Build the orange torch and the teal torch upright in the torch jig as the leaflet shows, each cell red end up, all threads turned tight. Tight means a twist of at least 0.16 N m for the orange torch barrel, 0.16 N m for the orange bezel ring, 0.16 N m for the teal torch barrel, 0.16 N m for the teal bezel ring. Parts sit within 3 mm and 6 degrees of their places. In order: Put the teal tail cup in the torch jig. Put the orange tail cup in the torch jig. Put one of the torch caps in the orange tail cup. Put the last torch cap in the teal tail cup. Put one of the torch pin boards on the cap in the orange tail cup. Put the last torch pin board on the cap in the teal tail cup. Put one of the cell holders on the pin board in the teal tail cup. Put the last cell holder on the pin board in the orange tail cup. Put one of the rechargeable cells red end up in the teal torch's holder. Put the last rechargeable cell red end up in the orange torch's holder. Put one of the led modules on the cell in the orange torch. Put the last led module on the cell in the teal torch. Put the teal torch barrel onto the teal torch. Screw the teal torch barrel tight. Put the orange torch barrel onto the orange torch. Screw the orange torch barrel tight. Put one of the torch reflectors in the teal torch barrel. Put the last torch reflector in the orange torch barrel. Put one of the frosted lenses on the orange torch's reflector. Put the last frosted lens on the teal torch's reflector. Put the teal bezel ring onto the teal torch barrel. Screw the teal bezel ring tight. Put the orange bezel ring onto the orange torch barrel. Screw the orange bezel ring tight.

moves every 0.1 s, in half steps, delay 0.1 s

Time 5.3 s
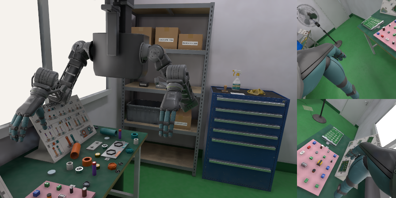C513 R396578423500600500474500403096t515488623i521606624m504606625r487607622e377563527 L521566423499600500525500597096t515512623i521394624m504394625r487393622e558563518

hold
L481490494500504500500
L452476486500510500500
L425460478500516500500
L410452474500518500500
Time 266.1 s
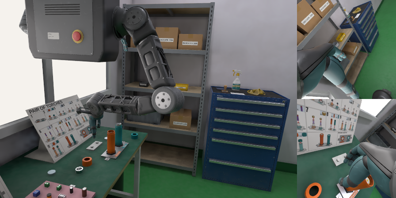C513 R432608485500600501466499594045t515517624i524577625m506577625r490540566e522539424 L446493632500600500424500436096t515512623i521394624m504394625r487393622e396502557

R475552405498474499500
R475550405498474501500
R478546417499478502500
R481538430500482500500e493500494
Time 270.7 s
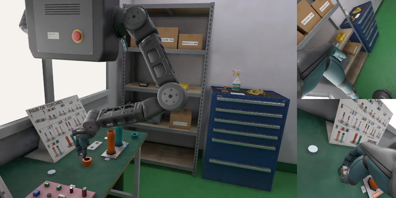C513 R430616465500600500433500574027t515526624i524568626m506567625r490543556e532536428 L446493632500600500424500435096t515512623i521394624m504394625r487393622e396502557

R556450587500460500500
R558452588500460500500
R558452588498462499500
R558452588498462499500e564444610
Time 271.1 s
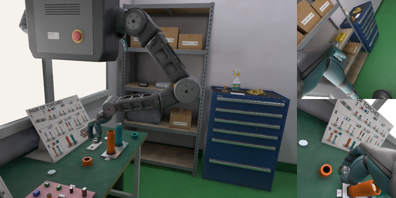C513 R442605483500600501415500553027t515526624i524567625m507567625r490543556e547529449 L446493632500600500424500435096t515512623i521394624m504394625r487393622e396502557

R557454585500462500500
R550468573500466500500
R535494552498476499500
R518510530498488501500
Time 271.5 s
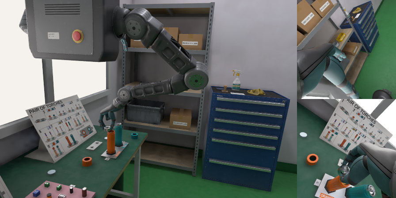C513 R452597499500600501405500530027t515526624i524567625m507567625r490543556e556518466 L446493632500600500424500436096t515512623i521394624m504394625r487393622e396502557

hold
hold
hold
hold
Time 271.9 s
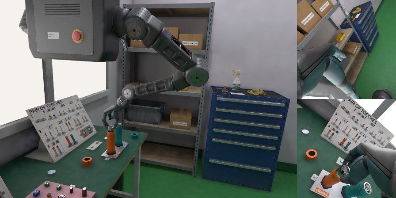C513 R454599502500600500404500527027t515526624i524567625m507567625r490543556e556517468 L446493632500600500424500436096t515512623i521394624m504394625r487393622e396502557

hold
R502502499
R505506497
R505510497
R502510499500502500500
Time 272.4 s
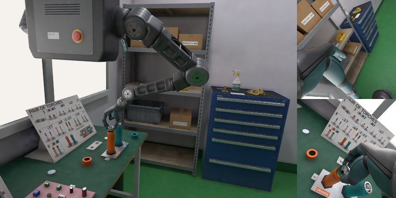C513 R455600501500600500404500527027t515526624i524567625m507567625r490543556e556517467 L446493632500600500424500436096t515512623i521394624m504394625r487393622e396502557

R500510500
R498508499
R498508499
R500508500
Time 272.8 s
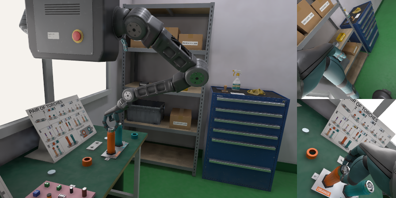C513 R454602501500600500404500528027t515526624i524567625m507567625r490543556e555518467 L446493632500600500424500436096t515512623i521394624m504394625r487393622e396502557

hold
hold
hold
R500502500t501506499i499497499m500498499
Rt501500500i500499500m500499500
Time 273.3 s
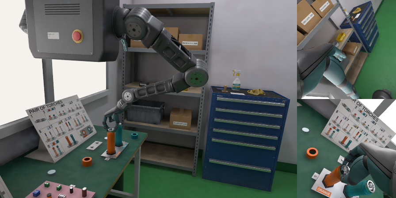C513 R454603501500600500404500528027t515525624i524568625m507567625r490543556e555518467 L446493632500600500424500436096t515512623i521394624m504394625r487393622e396502557

Rt500498500i500502500m500502500
Rt500496500i500504500m500504500
Rt500493500i500508500m500508500r500499502
Rt500494500r500498506
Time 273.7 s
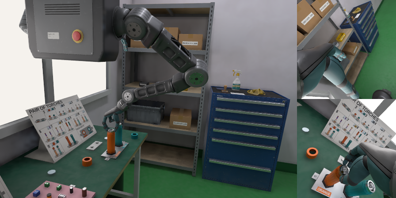C513 R454603501500600500404500528036t515521624i524572625m507572625r490543556e555518467 L446493632500600500424500436096t515512623i521394624m504394625r487393622e396502557

Ri500504500r500497507
Rt500499500r500498506
Rr500500505
Rr500500503
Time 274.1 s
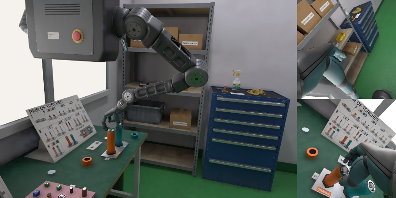C513 R454603501500600500404500528044t515517624i524576625m507576625r490540563e555518467 L446493632500600500424500436096t515512623i521394624m504394625r487393622e396502557

hold
R500498500r500500501
R500488500
R500468500
R500456500
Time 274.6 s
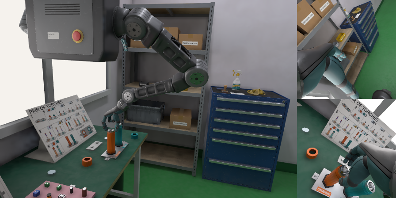C513 R455601501500600500404500528043t515517624i524576625m507576625r490540566e556517467 L446493632500600500424500436096t515512623i521394624m504394625r487393622e396502557

R500456500
R500468500
R500484500
hold
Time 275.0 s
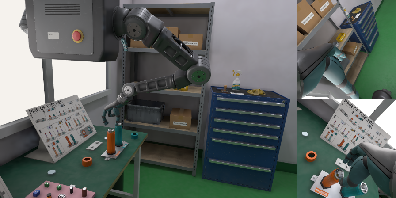C513 R455594501500600500404500528043t515517624i524576625m507576625r490540566e558515466 L446493632500600500424500436096t515512623i521394624m504394625r487393622e396502557

hold
hold
Rt500497501i499504501m499496499
Rt500488502i497514502m498481488
Rt500478500i495522500m499473471
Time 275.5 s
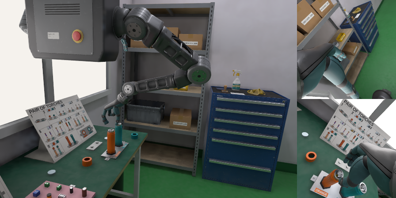C513 R455593501500600500404500528045t515516625i523579626m506573624r490540566e558515466 L446493632500600500424500436096t515512623i521394624m504394625r487393622e396502557

Rt500475498i493523497m501474458
Rt500482497i494516497m501489466
Rm501496480
Rm500499492
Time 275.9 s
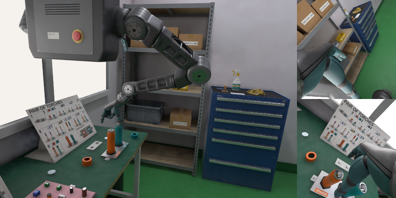C513 R455593501500600500404500528071t515489624i516605624m506545580r490540566e558515466 L446493632500600500424500436096t515512623i521394624m504394625r487393622e396502557

Rm500499496
R495502496t500505501i499495501
R475512480t500511501i499488501
R449524460t500514501i500488501
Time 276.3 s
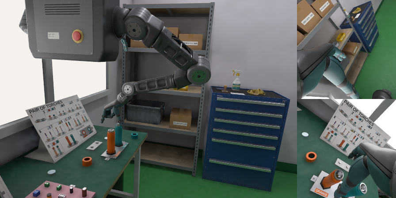C513 R454594501500600500404500528066t515491624i515600625m506544574r490540566e558515466 L446493632500600500424500436096t515512623i521394624m504394625r487393622e396502557

R429534442t500512498i500492499
R421540435500498500500t500510492i500491490
R418542432t500512484i500489484
R415542434t500510485i501490484
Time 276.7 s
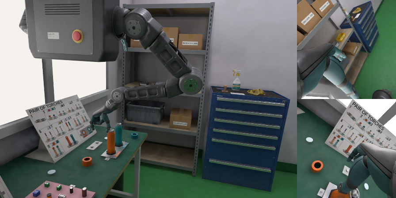C513 R440601489500600500404500527041t515508620i515584621m506544574r490540566e549526463 L446493632500600500424500436096t515512623i521394624m504394625r487393622e396502557

R417542434t500504496i501499498e431560474
R417544434t500504498i500498500m500500498r500500499e429554473
R417544434t500499500i500500499m500499500r501500500
R418542432t500502498i500496496m500500499r500500499
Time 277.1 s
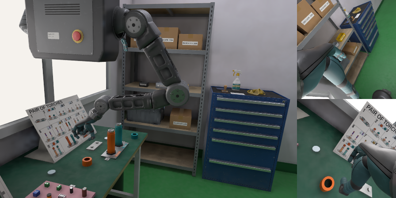C513 R422610476500600500404500527030t516516610i515578612m506544573r490540566e535539458 L446493632500600500424500436096t515512623i521394624m504394625r487393622e396502557

R418542432t500504499i501495497m500500497r500500497
R419542433t500506499i501495498m500500497
R417542434t501500498i500501499m500500502r500500501
R423542436500498500500r500500503
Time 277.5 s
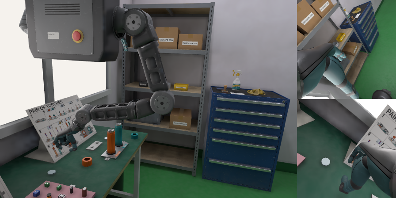C513 R403620460500600500404500527024t516520608i516574608m506544572r490540563e514549447 L446493632500600500424500436096t515512623i521394624m504394625r487393622e396502557

R439544451
R463544470t500499499e453510490
R485530487
hold
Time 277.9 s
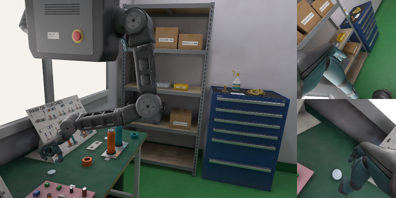C513 R394628453500600500403500526028t516517607i516576608m506544574r490540566e504551444 L446493632500600500424500436096t515512623i521394624m504394625r487393622e396502557

hold
hold
hold
R499520502
R500540500
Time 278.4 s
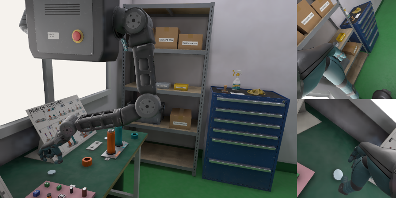C513 R394628452500600500403500526028t516517607i516576608m506544574r490540566e504551444 L446493632500600500424500436096t515512623i521394624m504394625r487393622e396502557

R500546500
R500540500
R500536500
R500532500
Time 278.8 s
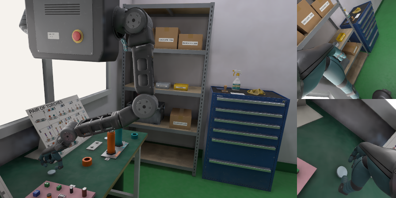C513 R394637453500600500403500526028t516517607i516576608m506544574r490540566e500552444 L446493632500600500424500436096t515512623i521394624m504394625r487393622e396502557

R500518500
hold
hold
hold
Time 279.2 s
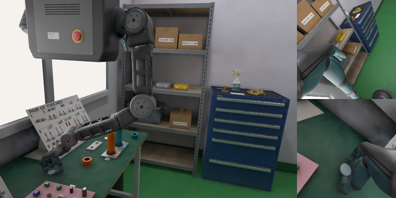C513 R394640453500600500403500526028t516517607i516576608m506544574r490540566e499552444 L446493632500600500424500436096t515512623i521394624m504394625r487393622e396502557

hold
R500502500
R500506500
R500508500
R500510500
hold
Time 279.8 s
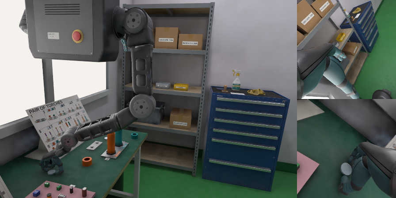C513 R394641453500600500403500526028t516517607i516576608m506544574r490540566e498552444 L446493632500600500424500436096t515512623i521394624m504394625r487393622e396502557

R500500500
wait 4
Ri500501500
Rt500504500i500496500
Rt500505500i500495500
R501500498i501495500
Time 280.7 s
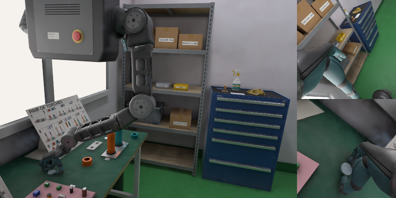C513 R394642453500600500403500526025t516519606i516575607m506544574r490540566e498552444 L446493632500600500424500436096t515512623i521394624m504394625r487393622e396502557

Rt501503500i501495500
Ri501495500
Ri500495500
Rt500499500i499500500
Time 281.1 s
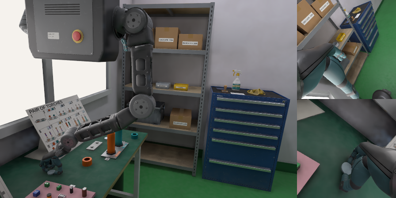C513 R394642452500600500403500526019t517523607i517569608m506544574r490540566e498552444 L446493632500600500424500436096t515512623i521394624m504394625r487393622e396502557

R500502500t500502499i500498499m500500498r500500499
Rt500503499m500500497r500500497
R500504500t500505499i501496499m500500497
R500504500i501496499m500500497r500500497
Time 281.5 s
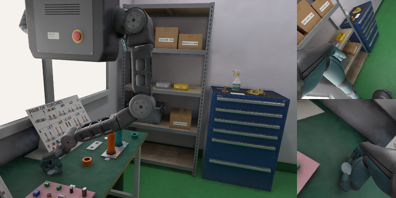C513 R394642452500600500403500526018t517523606i517568607m506544572r490540564e498552444 L446493632500600500424500436096t515512623i521394624m504394625r487393622e396502557

Rm500500497r500500497
Rm500500497
Ri500496499m500500497r500500497
hold
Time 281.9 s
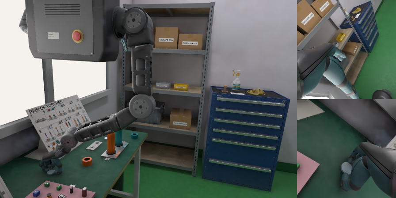C513 R394642452500600500403500526017t517524606i517568607m506544568r490540560e498552444 L446493632500600500424500436096t515512623i521394624m504394625r487393622e396502557

Rm500500497r500501498
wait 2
R502498501r500501498
R501490502
R508464507
